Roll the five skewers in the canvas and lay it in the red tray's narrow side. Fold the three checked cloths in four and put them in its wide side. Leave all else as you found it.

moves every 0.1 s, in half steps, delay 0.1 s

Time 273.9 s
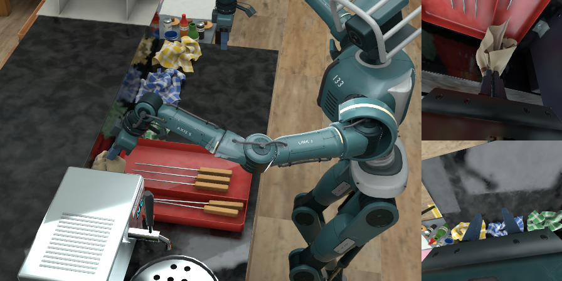C542 R511792696500600500487500401044e572751737 L430797562447585504493500400004e529771541

hold
hold
hold
hold
hold
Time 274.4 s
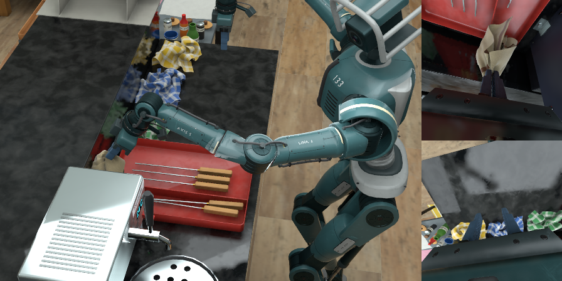C542 R511792695500600500487500401044e572751737 L430797562446584504492500400004e529771540

hold
R503500499 L504470501
R506500499 L512442501498500496500
R509500501 L517430504499500494500
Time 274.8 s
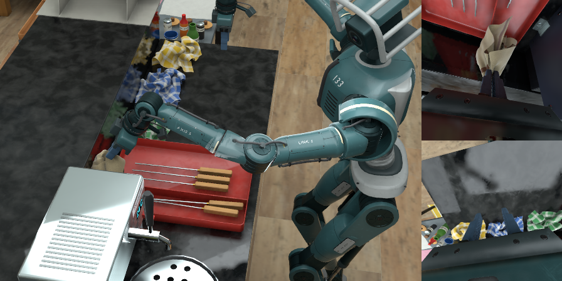C542 R511792695500600500487500401044e572751737 L430795562446584504492500400004e529770541

R509500501 L518436505500502493500
R507500500 L518438505499502494500
R507500500 L520440506499500494500
R509500501 L523446509499500494500
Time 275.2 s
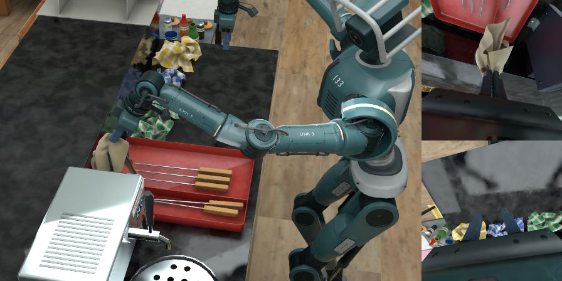C542 R513792696500600500487500401044e573752738 L434780563450586505491500400004e529761545

R511500502 L527450511499502494500
R510500500 L527456511497502493500
R510500500 L525462512498502492500
R511500502 L527470514
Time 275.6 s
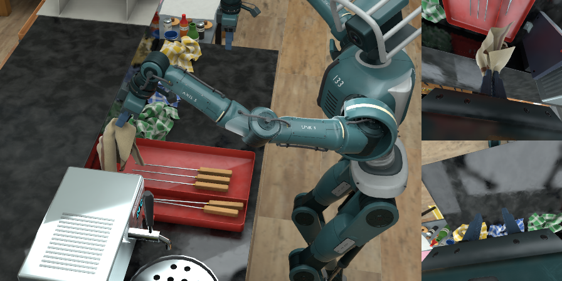C542 R515792696500600500487500401044e575752739 L439769565454589505490500401004e530754549

R511500502 L529476515499500494500e508482496
R510500500 L532482517498500492500
R512500501 L536484525498502492500
R512500501 L542486534498502492500
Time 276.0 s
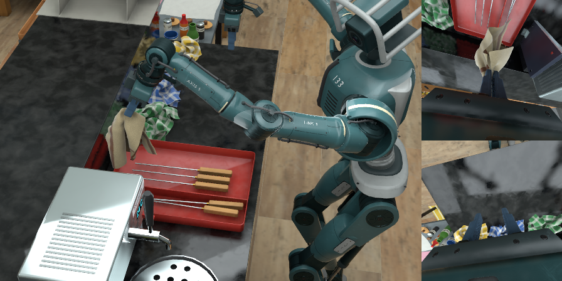C542 R517792696500600500487500401044e576752740 L445763569459591504489500401004e531750549

R512500501500502500500 L547488537500502490500
R512500501 L552490545500502490500
R512500501 L554490552500500490500
R512500501 L557490555498500492500
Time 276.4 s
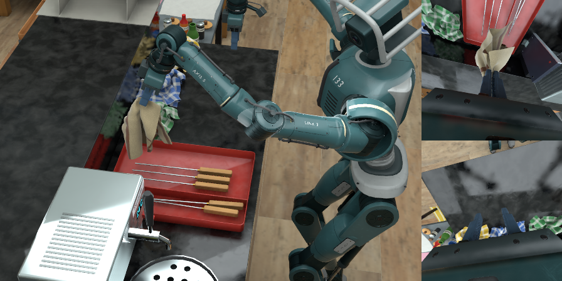C542 R520792696500600500486500401044e578753742 L455760577465593504488500401004e531750548

R512500501 L557490558498502492500e504488505
R513500499 L558494561500502490500e508478506
R513500499 L558494561500502490500e510472510
R512500501 L555496562500502490500e512468515
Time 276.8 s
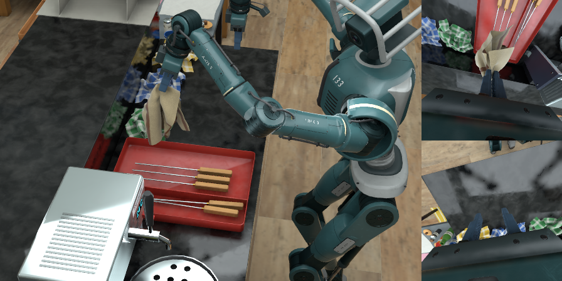C542 R522792696500600500486500401044e580753743 L466758589470595503487499401004e532747549

R511500502 L552496559500502490500e512468518
R512500501 L547496559498502492500e511470522
R512500501 L542498555500500493500e512468525
R510500500 L540500551500500493500e515468525
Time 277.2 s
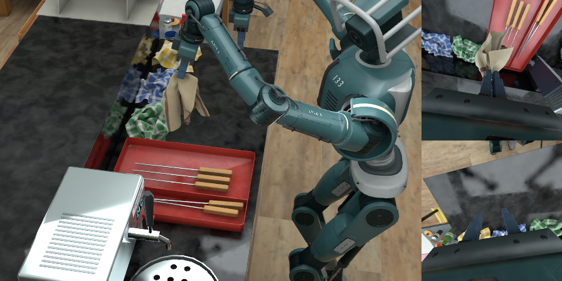C542 R525792697500600500486500401044e581753744 L479757604477597503486499401004e534740554

R510500500 L537502549500500493500e511476527
R512500501 L532504549500500493500e504488529
R511500502 L532504549499500494500
R509500501 L531506550499500494500
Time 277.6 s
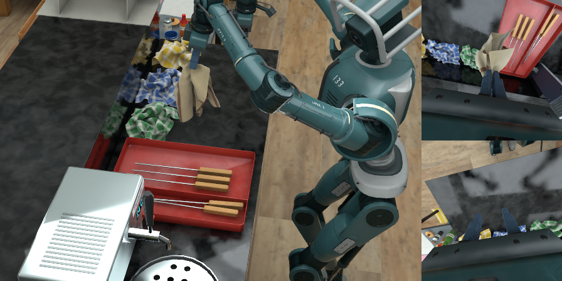C542 R527792697500600500486500401044e583753745 L487757616482598503486500401004e537735559

R510500500 L530506549501500496500
R509500501 L528508548501500496500
R507500500 L528508548499502494500
R507500500 L528510548499502494500
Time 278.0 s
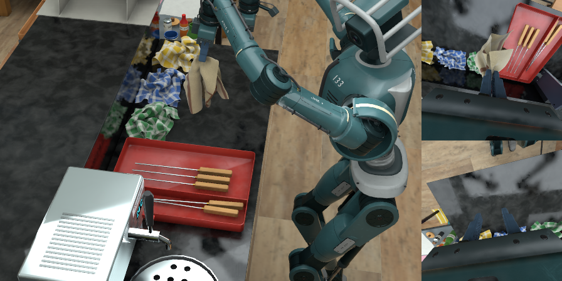C542 R529792697500600500486500401044e584754746 L493759626486599502486500401004e536735567

R509500501 L525512548499500494500
R507500500 L523512547499500494500
R507500500 L520512545501500496500e507498536
L511508527
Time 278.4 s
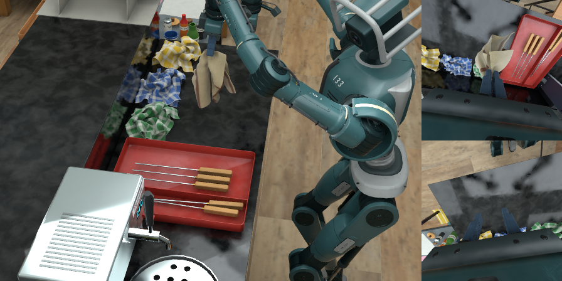C542 R531792697500600500486500401044e585754746 L499761637490600501486500401004e536736576

hold
L500500500
hold
hold
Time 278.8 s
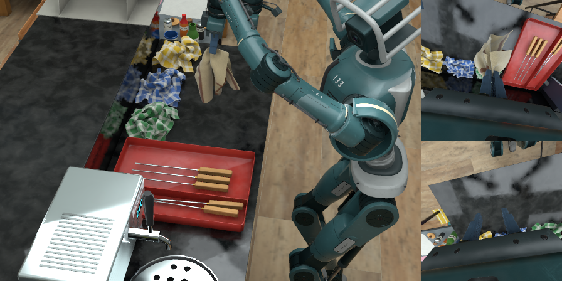C542 R532792697500600500486500401044e586754747 L500762641491600502485500401004e537735579

hold
hold
hold
hold
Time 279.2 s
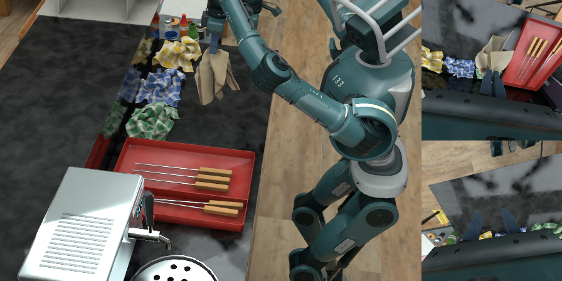C542 R532792697500600500486500401044e586754747 L500762641491600502485500401004e537735578

hold
hold
hold
hold
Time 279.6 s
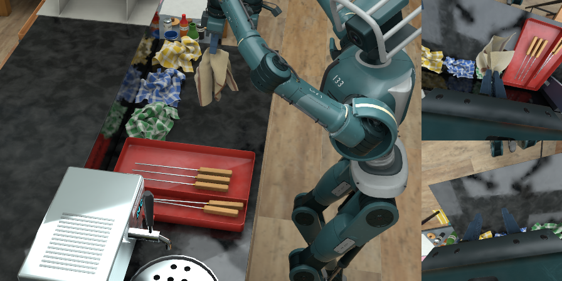C542 R532792697500600500486500401044e586754747 L500762641491600502485500401004e537735578

hold
hold
hold
hold
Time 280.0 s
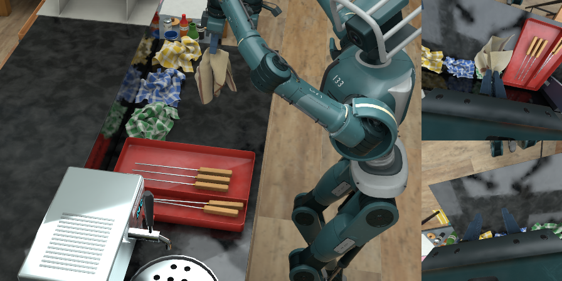C542 R532792697500600500486500401044e586754747 L500762641491600502485500401004e537735578

hold
hold
hold
hold
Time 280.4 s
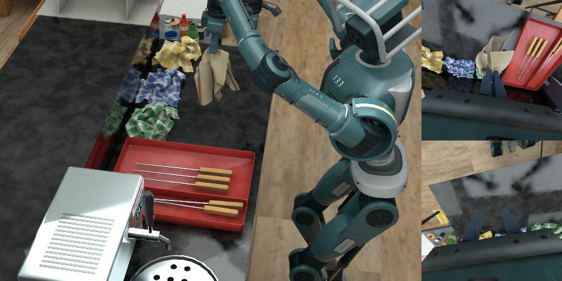C542 R532792697500600500486500401044e586754747 L500762641491600502485500401004e537735578

hold
hold
hold
hold
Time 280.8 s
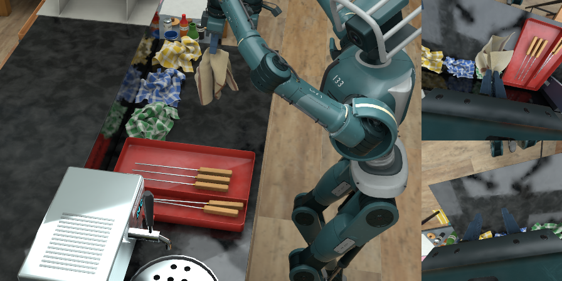C542 R532792697500600500486500401044e586754747 L500762641491600502485500401004e537735578

hold
hold
hold
hold
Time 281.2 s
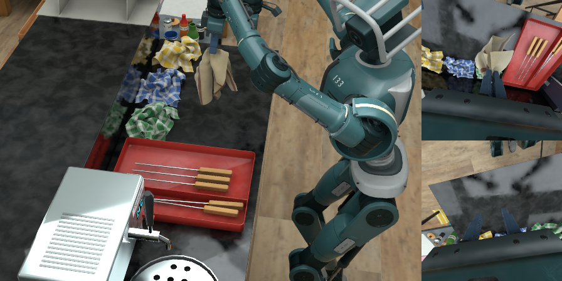C542 R532792697500600500486500401044e586754747 L500762641491600502485500401004e537735578

hold
hold
hold
hold
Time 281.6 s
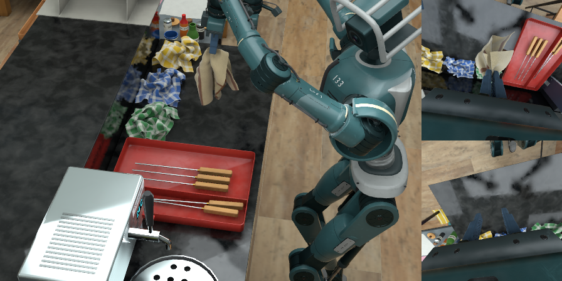C542 R532792697500600500486500401044e586754747 L500762641491600502485500401004e537735578

hold
hold
hold
hold
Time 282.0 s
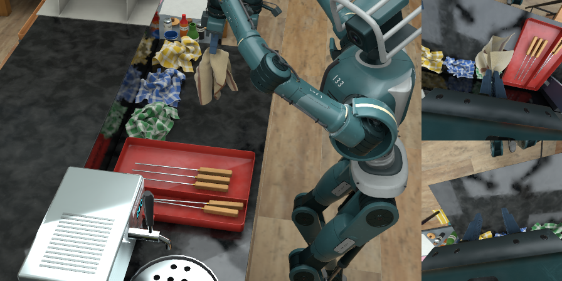C542 R532792697500600500486500401044e586754747 L500762641491600502485500401004e537735578

hold
hold
hold
hold
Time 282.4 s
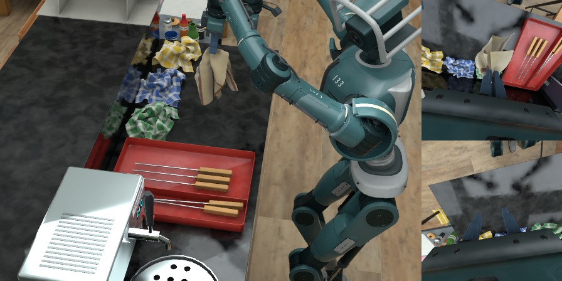C542 R532792697500600500486500401044e586754747 L500762641491600502485500401004e537735578

hold
hold
hold
hold
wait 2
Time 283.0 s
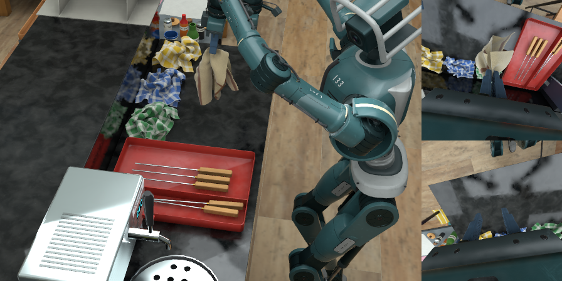C542 R532792697500600500486500401044e586754747 L500762641491600502485500401004e537735578

hold
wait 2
R498500499499500502500 L500500500498498499500
R496498492499496509500 L497500498500486500500
R491498484499490516500 L494500498500476500500
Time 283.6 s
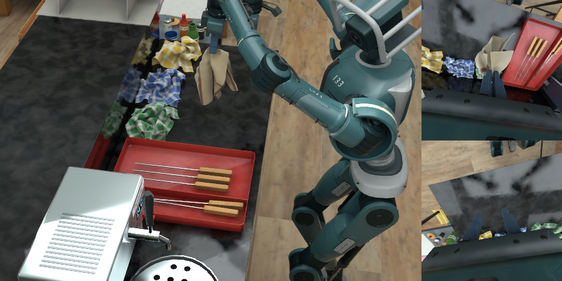C542 R531792697500600500486500401044e586754747 L500762641491600501486500401004e537735579

R489498478498488518500 L493500500500472500500
R488496475496488519500 L493502500500472500500
R486496474496486519500 L491502499500472500500
R487496472496486519503 L489502498502470501500
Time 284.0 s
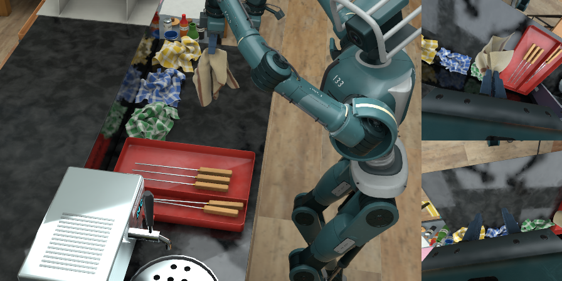C542 R529791693487599497495496400044e587755747 L499762641491600499506500400004e538736580

R486496471496488519500e504496501 L488502499502470501500
R486494471496488519500 L488502499500470500500
R485494468496488519500 L491502499500472500500
R485494468496488519500 L490502500500472500500
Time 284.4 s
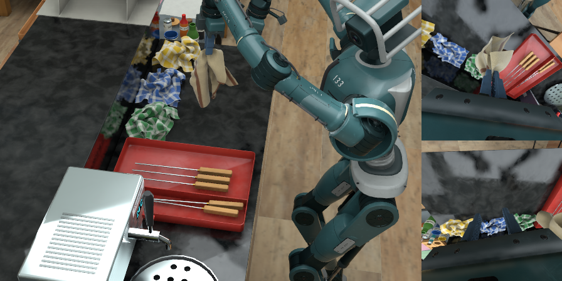C542 R526791686473596493505494400047e587754748 L496763640492600498529500404004e538736583

R486494467498486518500 L488502499500470500500
R486494467498486518500 L488502499499470502500
R485494465496488519500 L488502499499472502500
R484492467496488519500 L488502499502472501500
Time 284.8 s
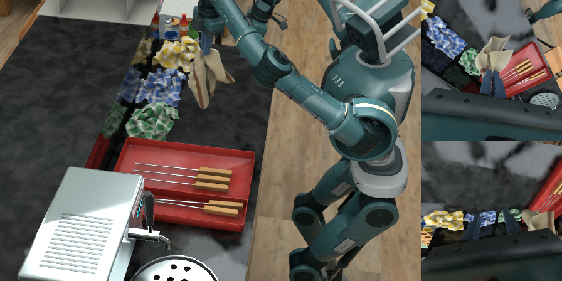C542 R523789679461591487516493402047e586755747 L494763640492600495549500413004e538736586

R485492468496488519500 L489502498502472501500
R486494467496486519500 L489502498500472500500
R488494468496486519500 L490502500500470500500
R487494469498488521503 L490502500500470500500
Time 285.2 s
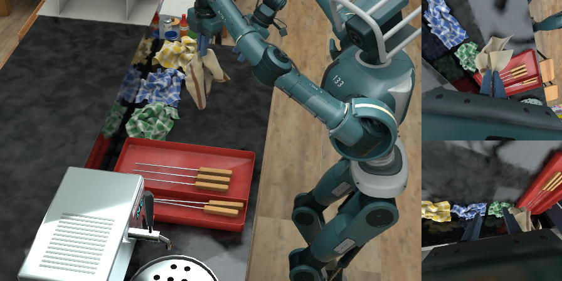C542 R520788671449584480527493404047e585755747 L492764640493600494567500426004e539737589

R487492469498488521500e497498498 L490500500500472500500
R489492470498488518500e498498499 L491500499502472501500
R489494473498486518500e499504502 L493502500502470501500
R491494474496486519500 L491502499500470500500
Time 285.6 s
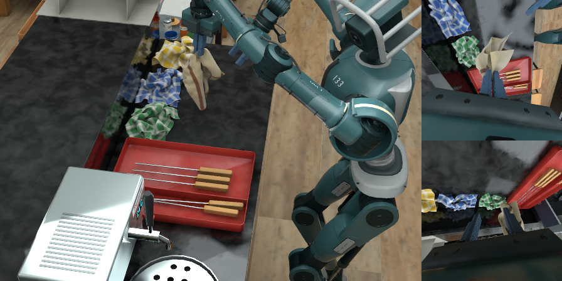C542 R518786665441576474535496407050e584755746 L490764640495600493580500440004e540739594

R491494477496488519500 L493500500500472500500
R492494480498488518500 L494500501499474502500
R496496488498492511500 L496500499499484502500
hold
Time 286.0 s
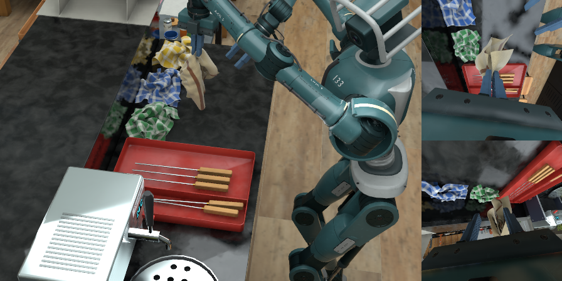C542 R516785659433566465546500411050e583757746 L488764640497600492592500462004e542740599

hold
hold
hold
hold
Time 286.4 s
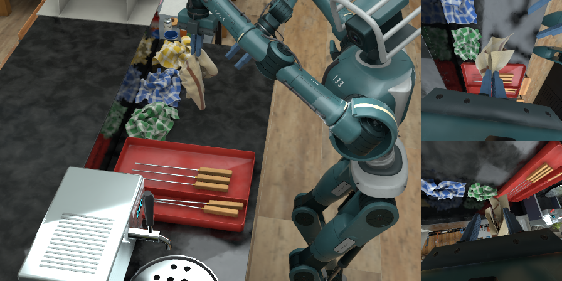C542 R516785659432564464547500412050e584758747 L488765639497600491593500464004e542740600

hold
hold
hold
hold
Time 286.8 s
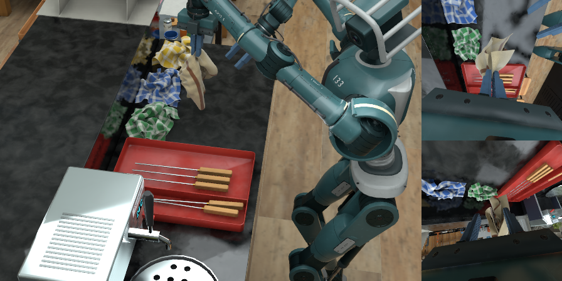C542 R516785659433564464547500412050e584758747 L488765640497600492593500463004e542740600

R491502496500500500497
R482504495500500500495
R477506491
R474506492
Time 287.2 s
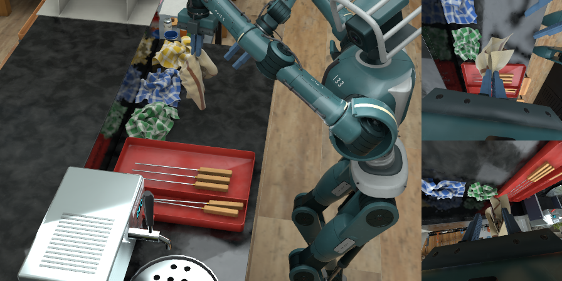C542 R514785658433565464547500412045e582758746 L488765640497600492593500463004e542740600

R472506491
R472506491499500502495
R472506491
R471506490
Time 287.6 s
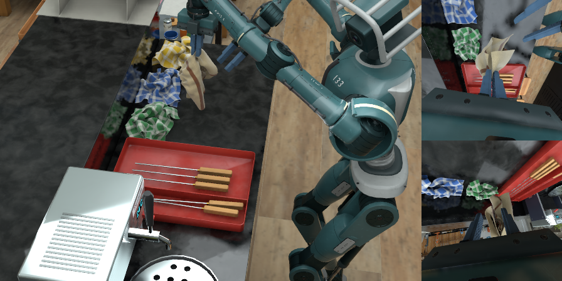C542 R508787656432564464547500412040e578758743 L488765639497600491593500463004e542740600

R472506491
R474506492500500500496
R476506493
R480504494e488494489
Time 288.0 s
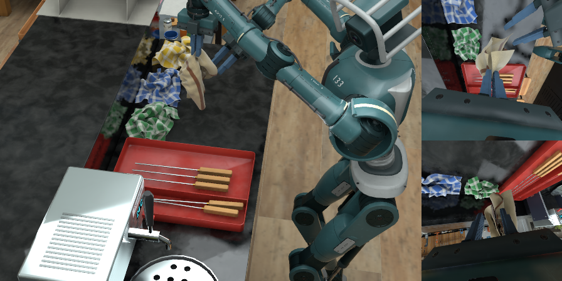C542 R501788654432564464547500412036e573759741 L488765640497600491593500463004e542740600

R491502496
R498500499
R500500500
hold
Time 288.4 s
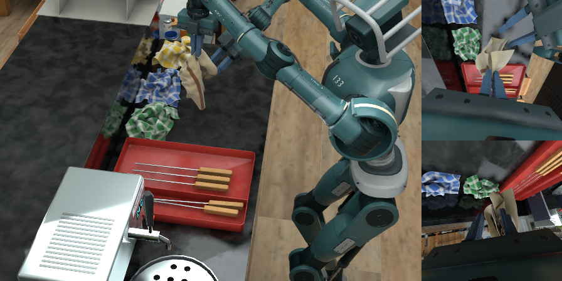C542 R499789653432564464547500412036e572758739 L488765640497600492593500463004e542740600

R500500500500500500495
hold
R500500500500500500495
R500500500500500500495
R500500500500500500495
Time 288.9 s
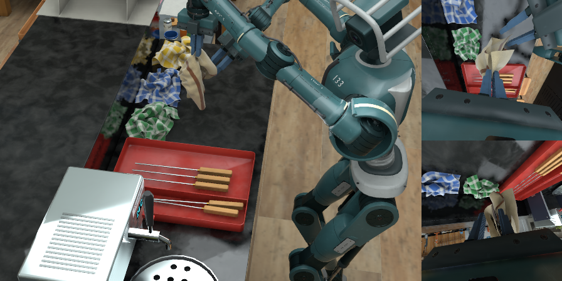C542 R499789653432564464547500412029e572758739 L488765640497600492593500463004e542740600

R500500500500500500495
R500500500500500500495
R500500500500500500495
R500500500500500500495
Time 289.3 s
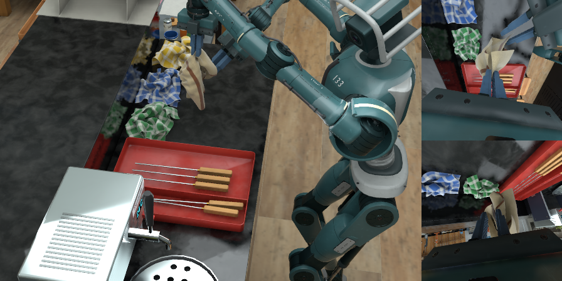C542 R499789653432564464547500412019e572758739 L488765640497600492593500463004e542740600

R500500500500500500495
R500500500500500500496
R500498500500500500497
hold
